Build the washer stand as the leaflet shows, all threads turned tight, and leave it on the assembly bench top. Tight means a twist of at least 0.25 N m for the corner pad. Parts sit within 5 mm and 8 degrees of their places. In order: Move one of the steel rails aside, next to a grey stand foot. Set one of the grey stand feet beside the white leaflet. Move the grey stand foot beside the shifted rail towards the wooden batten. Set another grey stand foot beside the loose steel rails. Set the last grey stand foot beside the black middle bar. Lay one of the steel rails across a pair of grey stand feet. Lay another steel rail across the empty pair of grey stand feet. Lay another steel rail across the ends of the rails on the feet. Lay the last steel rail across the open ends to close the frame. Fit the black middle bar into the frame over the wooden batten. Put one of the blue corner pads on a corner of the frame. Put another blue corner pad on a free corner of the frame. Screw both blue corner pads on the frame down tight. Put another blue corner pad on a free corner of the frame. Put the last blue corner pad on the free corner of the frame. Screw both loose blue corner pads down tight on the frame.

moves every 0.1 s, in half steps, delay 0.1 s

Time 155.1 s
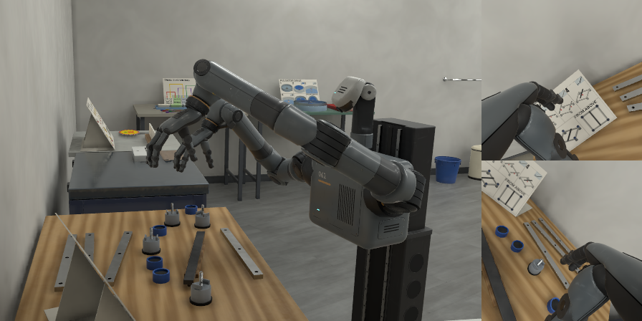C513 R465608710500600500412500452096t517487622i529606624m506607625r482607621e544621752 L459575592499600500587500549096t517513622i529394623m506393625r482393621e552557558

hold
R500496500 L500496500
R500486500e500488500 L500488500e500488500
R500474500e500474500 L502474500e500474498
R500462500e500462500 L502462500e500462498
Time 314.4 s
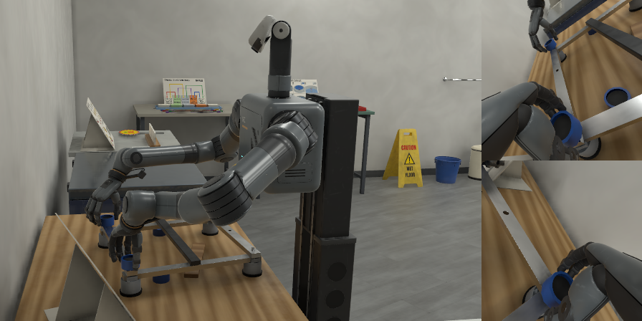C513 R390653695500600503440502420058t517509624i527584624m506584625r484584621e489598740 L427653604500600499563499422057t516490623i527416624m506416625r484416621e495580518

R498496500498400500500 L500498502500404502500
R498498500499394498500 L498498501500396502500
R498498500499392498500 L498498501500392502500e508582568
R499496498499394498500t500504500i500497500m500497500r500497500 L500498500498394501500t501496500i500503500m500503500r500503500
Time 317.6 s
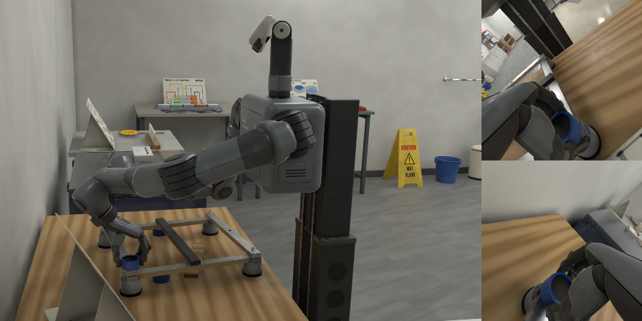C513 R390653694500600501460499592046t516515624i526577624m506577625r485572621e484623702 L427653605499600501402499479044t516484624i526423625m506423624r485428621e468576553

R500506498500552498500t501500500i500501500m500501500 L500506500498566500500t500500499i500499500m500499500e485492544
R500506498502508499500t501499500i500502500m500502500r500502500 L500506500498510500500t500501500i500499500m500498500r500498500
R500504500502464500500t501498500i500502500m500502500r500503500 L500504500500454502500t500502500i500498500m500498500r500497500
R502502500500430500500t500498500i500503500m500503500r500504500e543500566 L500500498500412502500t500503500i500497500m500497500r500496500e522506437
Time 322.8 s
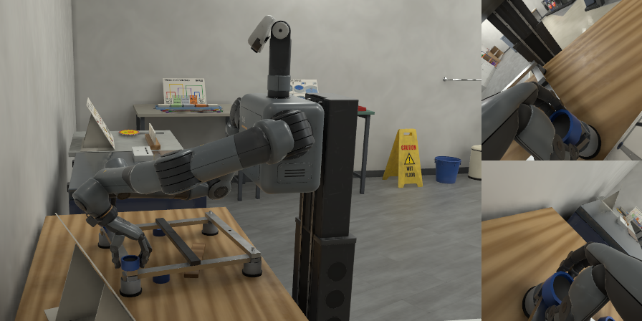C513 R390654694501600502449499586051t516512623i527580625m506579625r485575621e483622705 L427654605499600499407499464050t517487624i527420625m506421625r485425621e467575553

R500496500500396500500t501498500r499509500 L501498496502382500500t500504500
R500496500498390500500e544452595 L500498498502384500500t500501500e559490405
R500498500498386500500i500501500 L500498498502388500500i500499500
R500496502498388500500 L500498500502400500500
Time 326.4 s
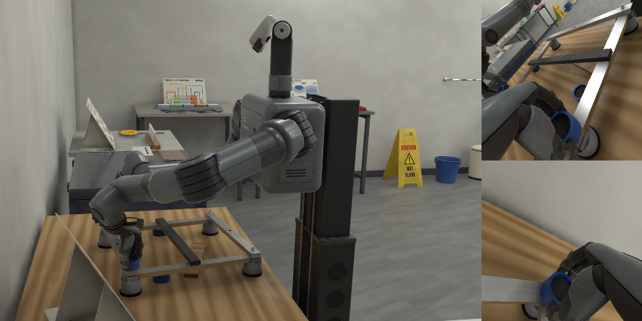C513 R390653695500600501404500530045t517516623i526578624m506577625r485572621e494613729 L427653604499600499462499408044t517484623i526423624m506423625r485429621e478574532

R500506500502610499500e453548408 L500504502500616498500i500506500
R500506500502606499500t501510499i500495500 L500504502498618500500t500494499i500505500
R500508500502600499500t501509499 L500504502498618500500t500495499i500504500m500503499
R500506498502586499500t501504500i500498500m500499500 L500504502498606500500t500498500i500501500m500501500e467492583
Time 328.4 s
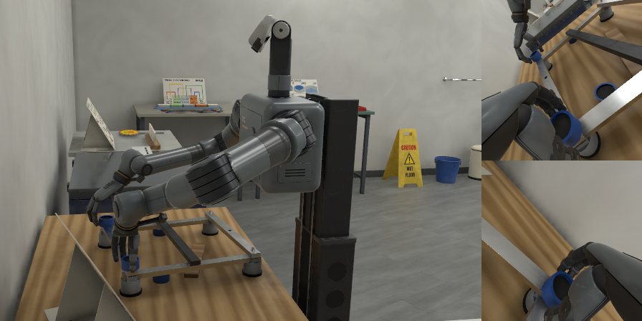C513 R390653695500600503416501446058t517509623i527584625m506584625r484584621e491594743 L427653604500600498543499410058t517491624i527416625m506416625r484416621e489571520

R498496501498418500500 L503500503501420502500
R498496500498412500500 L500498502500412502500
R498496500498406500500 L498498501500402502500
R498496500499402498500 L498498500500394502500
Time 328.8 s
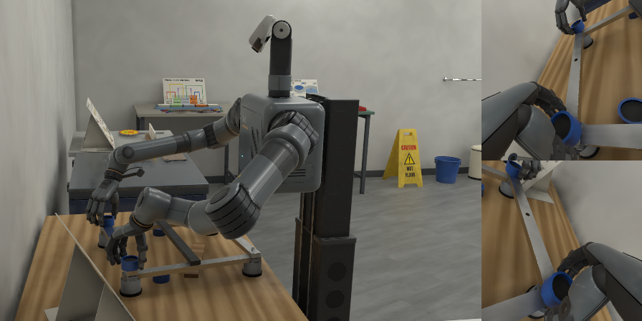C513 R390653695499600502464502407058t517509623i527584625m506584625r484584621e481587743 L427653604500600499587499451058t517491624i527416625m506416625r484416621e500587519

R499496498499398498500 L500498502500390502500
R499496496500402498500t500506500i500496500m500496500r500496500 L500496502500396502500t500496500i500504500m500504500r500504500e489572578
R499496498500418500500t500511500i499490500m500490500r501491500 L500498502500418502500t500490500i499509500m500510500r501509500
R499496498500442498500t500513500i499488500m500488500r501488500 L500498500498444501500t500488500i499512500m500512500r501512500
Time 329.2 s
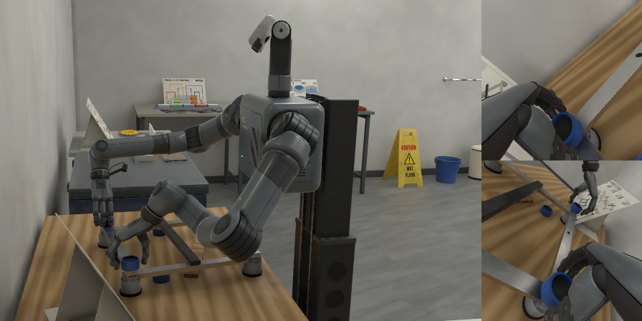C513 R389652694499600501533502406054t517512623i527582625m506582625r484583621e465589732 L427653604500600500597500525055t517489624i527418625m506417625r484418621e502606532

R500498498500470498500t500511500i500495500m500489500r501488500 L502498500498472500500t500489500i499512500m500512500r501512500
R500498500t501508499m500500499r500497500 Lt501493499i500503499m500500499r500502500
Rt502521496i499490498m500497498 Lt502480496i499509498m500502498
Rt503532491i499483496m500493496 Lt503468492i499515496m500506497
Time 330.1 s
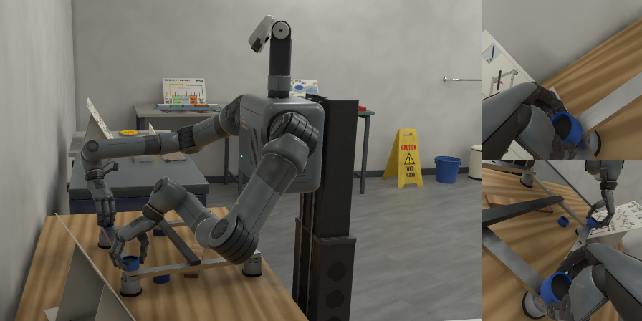C513 R389652694499600501551501414044t516518624i526579625m506578624r485572621e459588727 L428653605500600499591500542043t516483623i526423625m506423624r485428621e501610539

L500490500
L500492500500502500500
hold
L500498500
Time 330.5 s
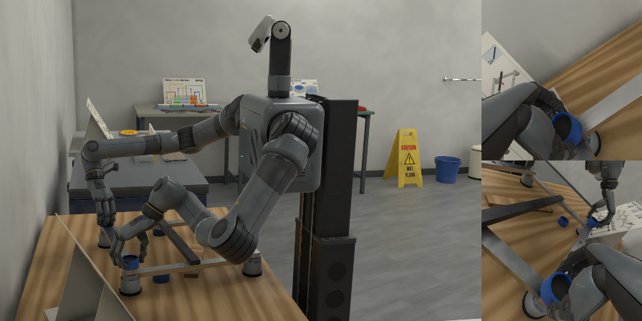C513 R389652694499600501551501414044t516518624i526578625m506578624r485571621e459588727 L428652604500600499591500542043t516483623i526423625m506423624r485430621e500610539

L500504500
L500508500
L502506500
L502504499
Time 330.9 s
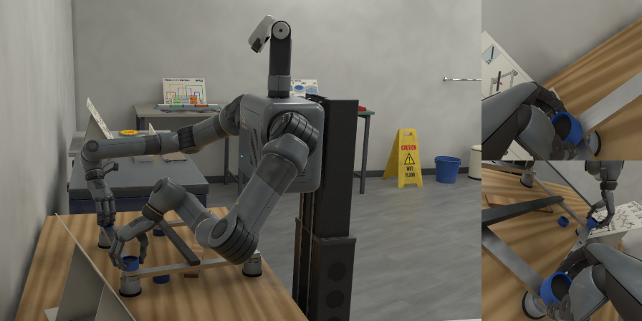C513 R389652694499600501551501414044t516518624i526578625m506578624r485571621e459588727 L427653605500600499591501541043t516483623i526423625m506423624r485430621e501610539

L500504498500500500500
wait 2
L500496498
L500492498
L500492500500498500500
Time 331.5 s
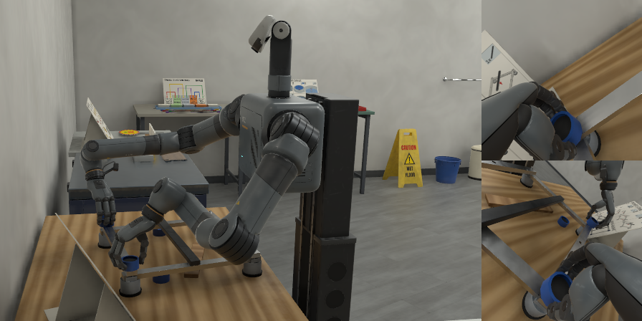C513 R389652694499600501551501414044t516518624i526578625m506578624r485571621e459588727 L427653604500600499591500541043t516483623i526423625m506423624r485430621e501610539

hold
hold
L502496500
L502502500
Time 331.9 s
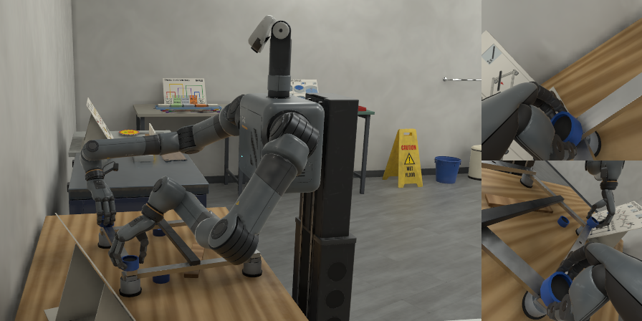C513 R389652694499600501551501414044t516518624i526578625m506578624r485571621e459588727 L427653604500600499591500542043t516483623i526423625m506423624r485430621e501610540

L502510500t505468491
L502508500500498500500
hold
Rt505532491
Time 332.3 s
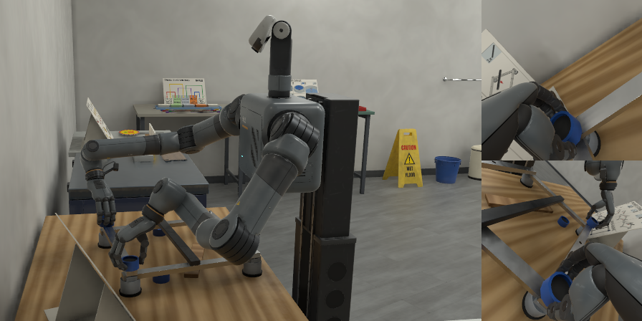C513 R389652694499600501551501414044t516518624i526578625m506578624r485571621e459588727 L428653604499600499590501543043t516482623i526423625m506423624r485430621e501611540

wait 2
L500498498
L500494498
L500494500
L502496500500496500500e494496499
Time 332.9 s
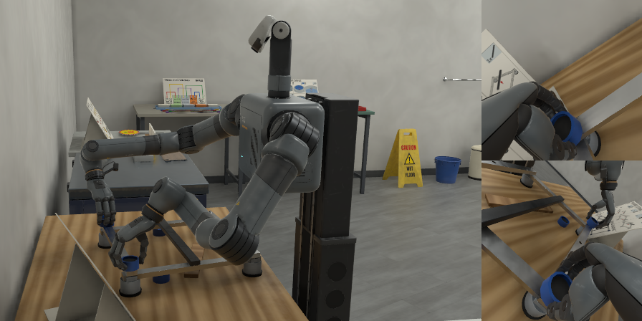C513 R389652694499600501551501414044t516518624i526578625m506577624r485571621e459588727 L427653604500600499590500543043t516483623i526423625m506423624r485430621e501611540

hold
hold
L500502500
L500510500
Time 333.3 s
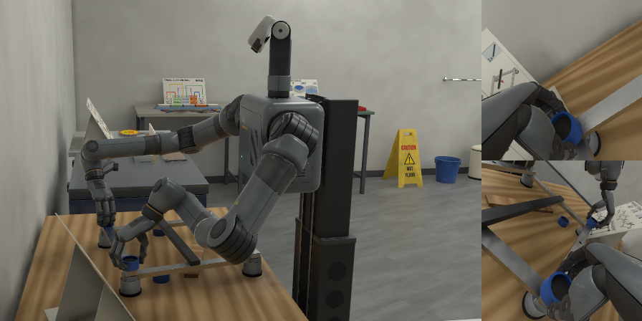C513 R389652694499600501551501414044t516518624i526578625m506577624r485571621e459588727 L428653604500600499590500544043t516483623i526423625m506423624r485430621e500610540

hold
L500508500
hold
hold
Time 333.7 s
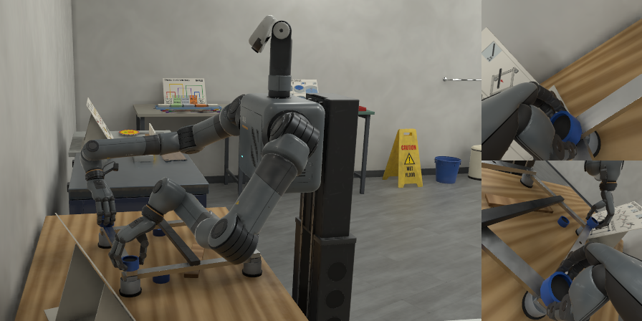C513 R389652694499600501551501414044t516518624i526578625m506577624r485571621e459588727 L427654604500600499590501544042t516483623i526424624m506423624r485430621e500610540

R500502498
R500506500500504500500 L502508500500504500500t506468491i498519496
R500506500500520500500 L502508500500520500500
R500506500500538500500 L500508500500542498500
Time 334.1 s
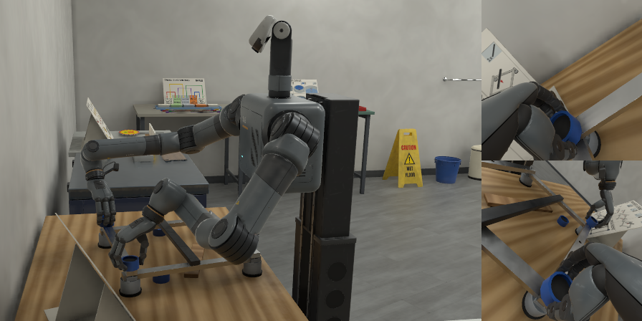C513 R389652694499600501548502412044t516518624i526578625m506577624r485571621e459588727 L427654604499600499591502542042t517482623i526424624m506424624r485430621e500610540

R500506500500562500500 L500508500500570498500
R502506500500582500500 L500508500500592498500e512438425
R502506499498588500500 L502508500500602498500e504424427
R500506498498588500500 L502508499500602498500e493418438
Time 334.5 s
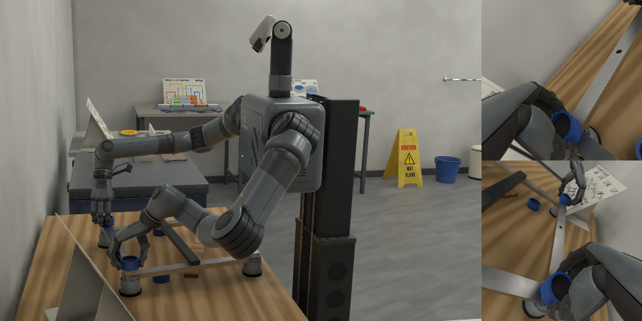C513 R389652694499600502502502400044t516518624i526578625m506577624r485571621e468589735 L427654604498600498599501489042t518482623i526424624m506424624r485430621e502602528

R500506500500584502500 L502508500501598496500
R500506500500580502500 L502508500501592496500
R500506500500578500500 L502508500501586496500
R500506500498574500500 L502508499500576498500t503468491m500510498
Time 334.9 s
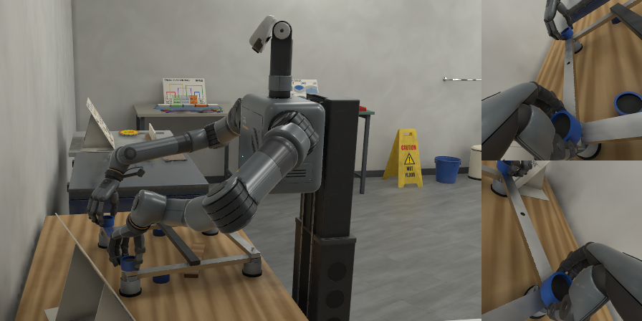C513 R389653695499600503444502417044t516518624i526578625m506577624r485571621e482587744 L427654604498600499568501427042t518482623i526424624m506424624r485430621e498584519

R499506498498560501500 L502508499500560498500
R499504498500546502500t506533490m500490498 L502506499499544498500
R499504498500538502500 L500506498499536498500
R498504500500534502500 L500508498499534498500
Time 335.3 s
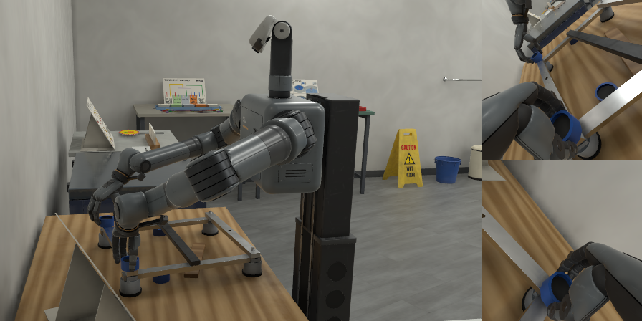C513 R390653695500600503416501446044t516518624i526578625m506577624r485571621e488588746 L427654604498600500534501406042t517482623i526424624m506424624r485430621e488569520

R498504500500534500500 L500506498499534498500e482496516
R499504498500534500500 L500506498499534498500
R499504498500534500500 L500506500499534498500
R498504500500534500500 L500506498499534498500
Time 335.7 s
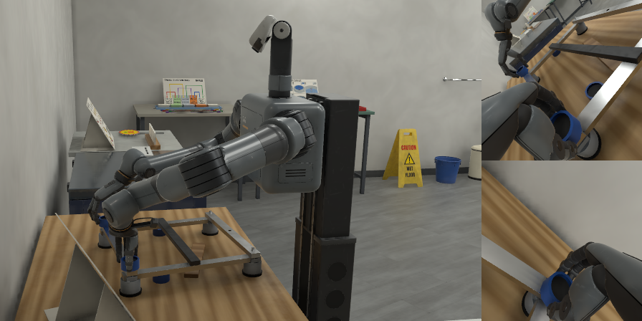C513 R390653695500600502405501468044t516518623i526578625m506577625r485571621e492594744 L427654604498600501510501400042t518482623i526424624m506424624r485430621e484568523

R498504500500534500500 L500506498499534498500
R499504498500534500500 L500506498498534500500
R496504499500534500500 L500506498498534500500
R496504499500532500500 L500506498498532500500e482506522
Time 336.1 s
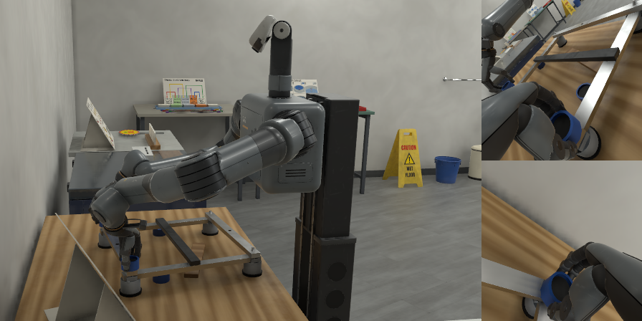C513 R390653694500600502400500492044t515518623i526578625m506577625r485571621e493601740 L427654604499600501485501401042t518482623i526424624m506424624r485430621e482571527

R498504500500526500500 L500506498499524498500t502469491
R498504500502518500500t508533491 L500506498499516498500
R496504499502514500500 L500506498498512500500
R496504499500512500500 L502506499498512500500
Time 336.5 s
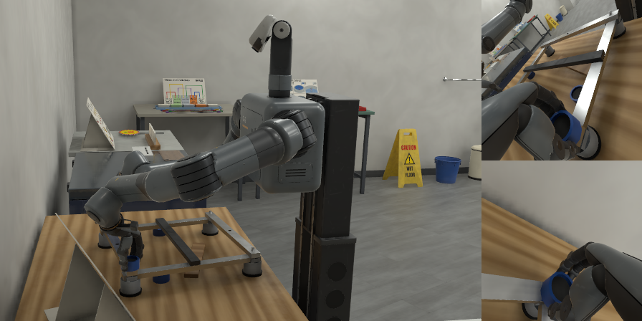C513 R390653694500600502400500508044t514517623i526578625m506577625r485571621e494605736 L427654604499600501470501404041t517482623i526424624m506424624r485430621e479572530

R498504500500512500500 L500506498498512500500
R498504500500512500500 L500506498498512500500
R498504500500512500500t509533491 L500506498498512500500
R498504500500514500500 L500506498498514500500
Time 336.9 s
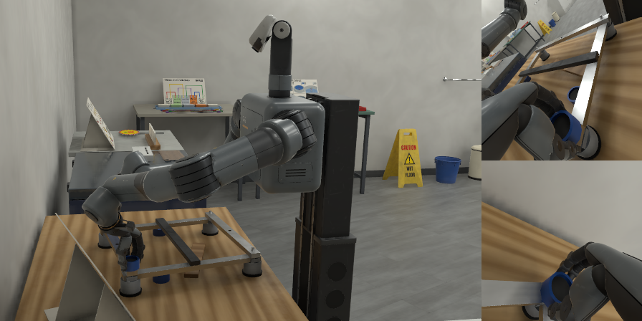C513 R390653694500600502401500515044t514517623i526578625m506577625r485571621e493607735 L427654604499600501463501407042t517482623i526424624m506424624r485430621e478573532

R496504499500514500500 L500506498498512500500
R496504499500512500500 L500506498498512500500
R498504500500512500500 L500506498498512500500
R498504500500514500500t510533491 L500506498498514500500
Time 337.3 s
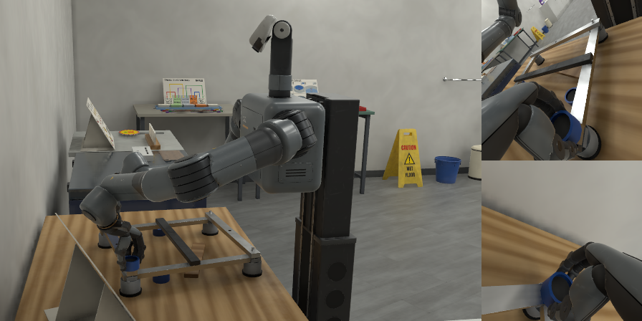C513 R390653694500600502403499523044t515517623i526578625m506577625r485571621e493608733 L427654604499600501456501410042t517482623i526424624m506424624r485430621e477573533

R496504499500514500500 L500506498498514500500
R496504499500514500500 L500506498498512500500
R498504500500514500500 L500506498498512500500
R498502500500496500500 L498500500500498500500
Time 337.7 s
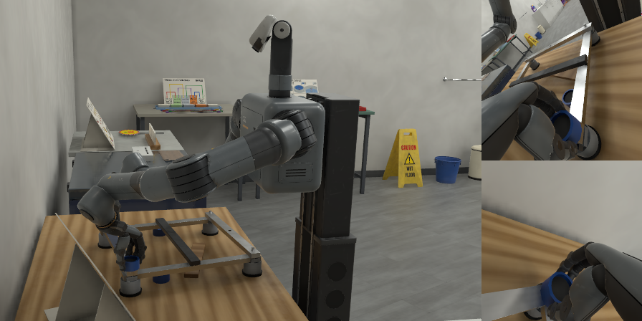C513 R390653694500600502405499531044t515517623i526578625m506577625r485571621e493610731 L427654604500600501449501414041t518482623i526424624m506424624r485430621e476574535

hold
hold
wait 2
R499504498 L498506500
R499506498500504500500 L498508500500502500500
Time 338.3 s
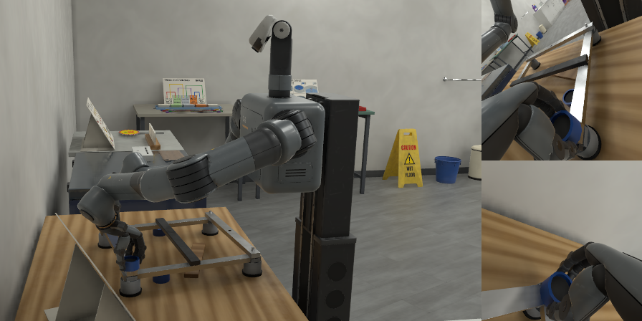C513 R390653694500600502404499528044t517517624i526578625m506577625r485571621e493609732 L427654604500600501450501413041t517482623i526424624m506424624r485430621e476574535

R499506498500516500500 L498508500500514500500
R499506498500528500500 L498508500498526500500
R498506500500534500500 L498508500498532500500t501469491m500510498
R498506500500534500500 L500508500498532500500
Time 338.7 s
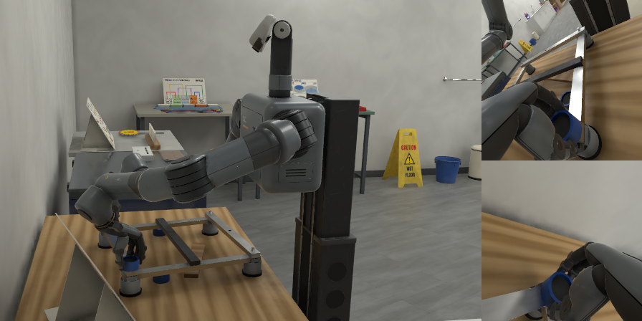C513 R390653694500600502409499542044t515517623i526578625m506577625r485571621e492612728 L427654605500600502438502421041t519482623i526423624m506424624r485430621e474575539

R498502500500494500500 L498500500500494500500
Rt511533490
hold
hold
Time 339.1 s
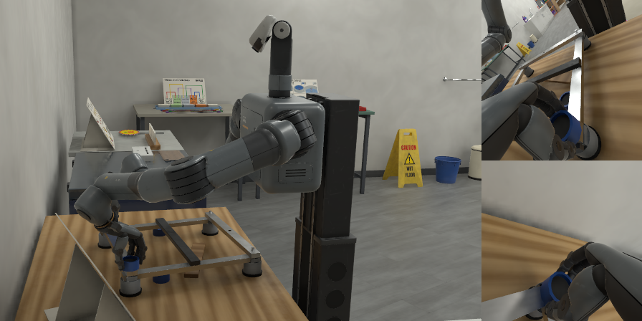C513 R390653694500600502408499539044t520517624i526578625m506577625r485571621e492612728 L427654604500600502441502420041t516481623i526424624m506423624r485430621e475576538

Rt504533490m499490498
L498502501
R498504500 L498504501
R498506500500504500500 L498508501500504500500
R498508500500514500500 L498508501500514500500
R498508500500526500500 L498508501498526500500
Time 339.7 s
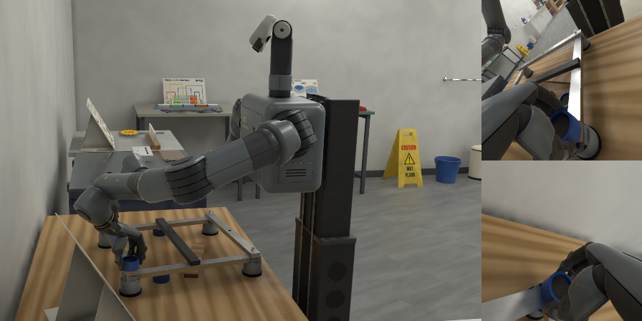C513 R390653694499600502409499542044t519518624i526578625m506577625r485571621e492612728 L427654604501600503439502421041t516481623i526424624m506423624r485430621e475576538

R498506500500534498500 L498508501498532501500
R498502501500498500500 L498502500500498500500
L498502500
R500500502500494500500
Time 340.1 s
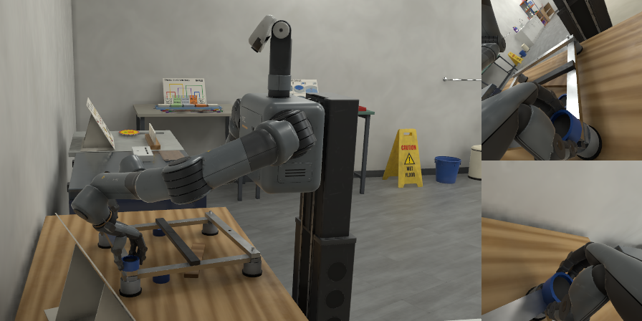C513 R390653694499600502412498547043t518518623i526577625m506578625r485571621e491614725 L427654604501600503434503425041t517481623i526423624m506423624r485430621e473576541

hold
Rt504532490
hold
R498504501
R498508501 L498506501
R498508501500510500500 L498506501500510500500
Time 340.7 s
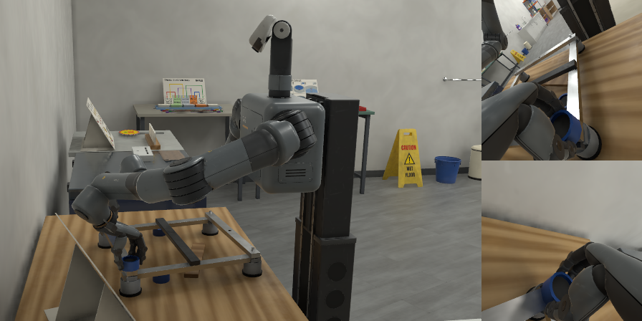C513 R390653694499600502412498547043t518518623i526578625m506578625r485571621e492614726 L427654604501600503434503425041t517481623i526423624m506423624r485430621e474577540

R498508501500524500500t504532491 L498506501500524500500
R498508501500532498500 L497506503498532500500
R498502501500500500500 L498502501500500500500t499470491m500510498
Rm500487497
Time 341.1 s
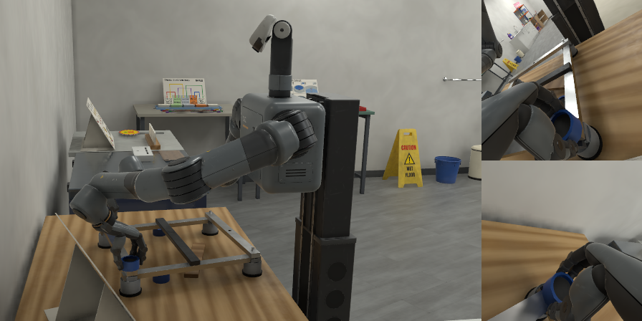C513 R390653693499600502419498558043t513518623i526577625m506579625r485571621e491616723 L426654605502600503425503434041t520481623i526423624m506424624r485430621e473577543

hold
hold
hold
hold
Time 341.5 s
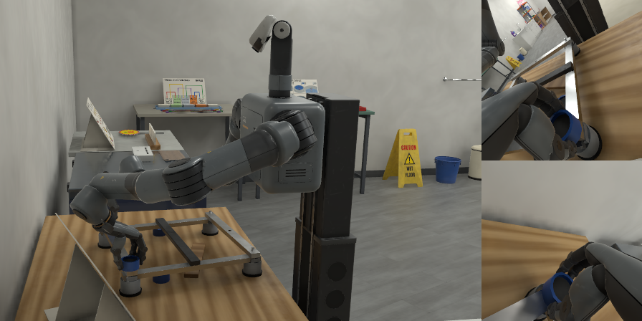C513 R390653694498600502415497553043t516518623i526577625m506578625r485571621e491615724 L426654605502600504429504430041t517481623i526423624m506423624r485430621e473577542

R498506501 L498504501
R498508501500504500500 L498506501500504500500
R498508501500514500500 L498506501500514500500
R498508501500526498500 L497506503498526500500
R498508501500534498500t509533491 L497506503498534500500
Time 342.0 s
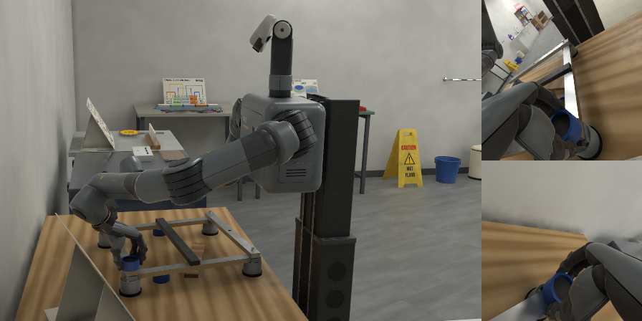C513 R390653693498600502419497558043t514518623i526577625m506578625r485571621e491616723 L426654605502600504425504434041t518481623i526423624m506424624r485430621e473578543

R498502501500492500500 L498502500500492500500
Lt497471492i499521496
hold
hold
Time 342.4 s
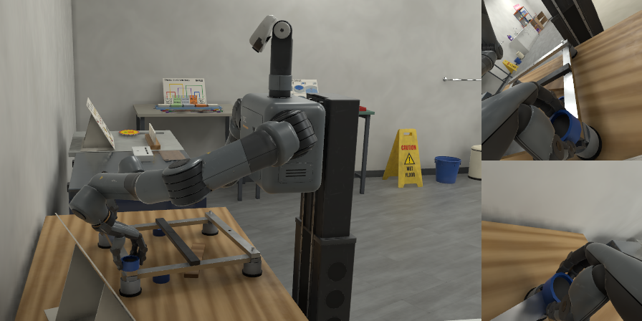C513 R390653694498600502418497557043t517517623i526577625m506578625r485571621e491616722 L427654604502600504426504433041t516481623i526423625m506423625r485430621e473578543

hold
R498506500 L497504503
R498508500500502500500 L497506503500502500500
R498508501500514500500 L497508503500514500500
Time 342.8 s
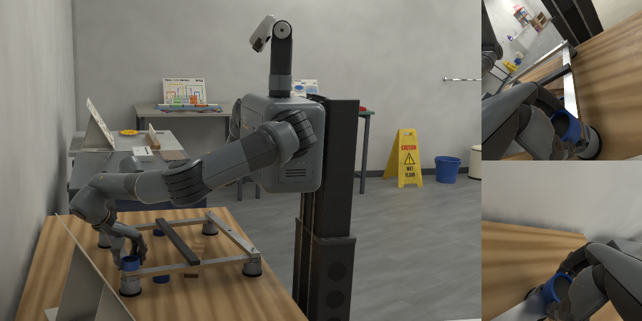C513 R390653693498600502418497557043t517517623i526577625m506578625r485571621e491616722 L426654604502600504426504433041t516481623i526423625m506423625r485430621e473578543

R498506501500528500500 L497508503500528500500
R498506501500534500500 L497506503500534500500
R498502501500498500500 L498502501500498500500
hold
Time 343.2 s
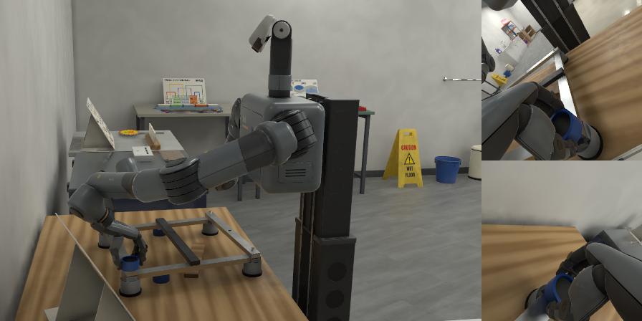C513 R389654693497600502425497566042t517518624i526574624m506578625r485571621e489618719 L426654605503600504419505441041t519480623i526422625m506424625r485430621e471579546

hold
L498502501
hold
Rt503532490i499484496
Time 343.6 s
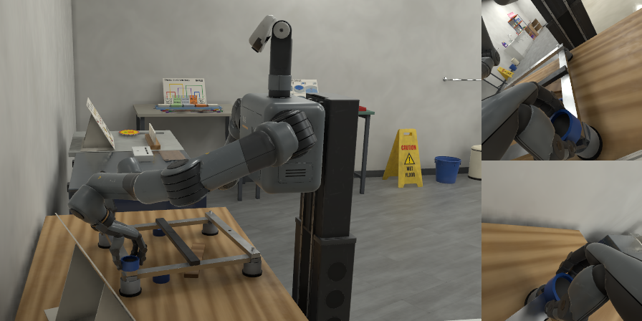C513 R390654693497600502422496563041t520518624i526575624m506577625r485571621e490618720 L426654605503600504421505438041t517480623i526423625m506423625r485430621e472579545

R498504501
R498508501
R500508502500512498500
R498508501499524498500t502532491
R497508503499532498500
R499508504500534498500
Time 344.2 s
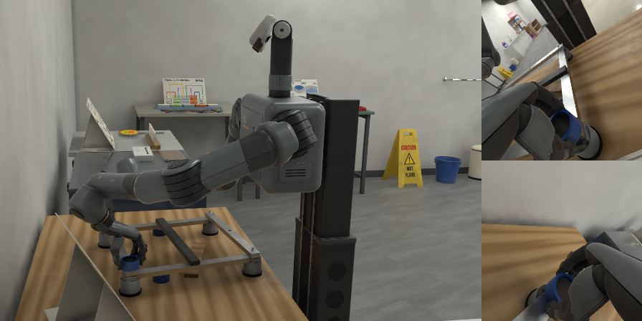C513 R389654693497600502428497569041t516519623i526575624m506578625r485571621e488619717 L426654605503600504421505438041t517480623i526423625m506423625r485430621e472579545

R500508506500530498500
R500502502500492500500t511532491i499485497r500496499 L500500502500500500500
hold
R500502502498492500500
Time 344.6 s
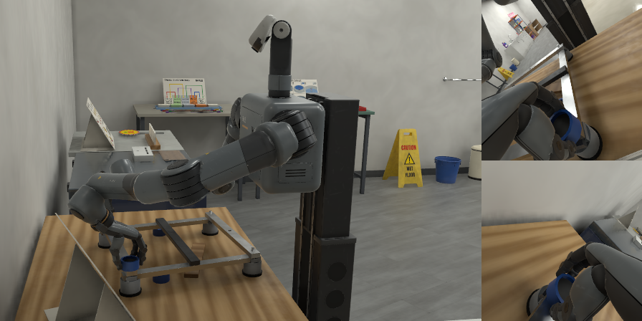C513 R389654693497600503433496574041t514518623i526574624m506579625r485570620e487620715 L426654605503600505422505438041t516480623i526423625m506423625r485430621e472579545

hold
hold
Rt506520496i499491498m500492498r500499500 Lt500482497i499513498m500507499
Rt501503500i500498500m500498500r500499500 Lt500497500i500502500m500501500
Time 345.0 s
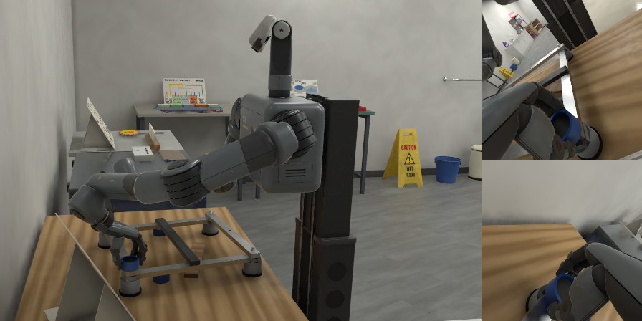C513 R389654693497600502432497573042t515518623i526574624m506578625r485569620e488619715 L426654605503600505422505438041t516481623i526423625m506423625r485430621e472579545

Rt500499500i500501500m500501500r500501500 Lt500501500i500499500m500499500r500499500
R500502502t500499500i500502500m500502500r500502500 Lt500501500i500498500m500498500r500498500
Rt500499500i500502500m500502500r500503500 Lt499501500i500498500m500498500r500497500
Rt501499500i500503500m500503500r500503500 Lt499502500i500498500m500497500r500497500
Rt501492500i501508501m500507500r499511500 L500500500t500508500i501493500m500493500r499490500
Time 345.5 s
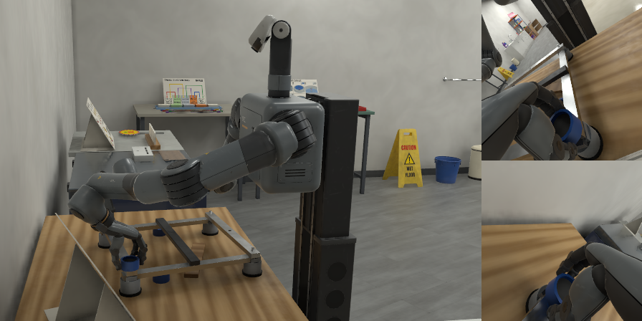C513 R389654693498600502432497574048t514515624i526577624m506581625r485572620e488620715 L426654605503600505421505438047t516484623i527420625m506421625r485427621e472579545

Rt502489500i501510501m500508500r499513501 Lt500510500i501492500m500493500r499487500
Rt502492500i501507501m500504500r499512500 Lt500508500i500495500
Rt501497500i500502500 Lt500503500i500499500
Rt501501500 Li500501500
